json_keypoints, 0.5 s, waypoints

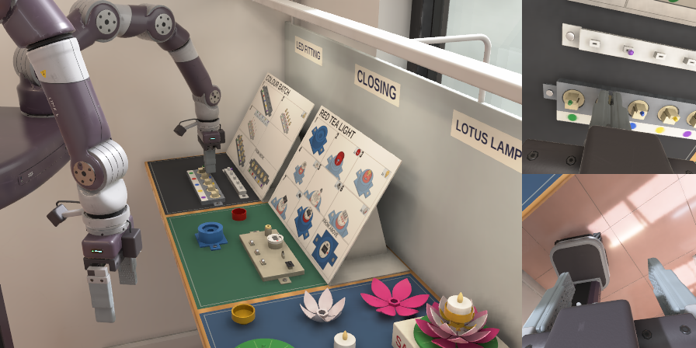R 367 -279 160, 1 0 -100, 0 -100 0, 94. L 339 556 40, 0 -1 -100, 41 -91 1, 4. Base. Camera 704 -1041 700, -12 91 -39, 99 13 -2
{"right": {"points": [366.4, -278.2, 280.2, 367.2, -221.8, 160.0, 367.4, -335.8, 160.5]}, "left": {"points": [339.5, 556.5, 160.1, 343.8, 544.6, 40.2, 334.1, 566.4, 40.1]}, "base": [0.0, 0.0, 0.000]}

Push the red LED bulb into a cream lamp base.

{"right": {"points": [366.6, -277.6, 280.4, 367.5, -221.2, 160.2, 367.7, -335.2, 160.7]}, "left": {"points": [339.4, 556.7, 163.2, 343.0, 546.6, 43.2, 334.9, 564.9, 43.1]}}
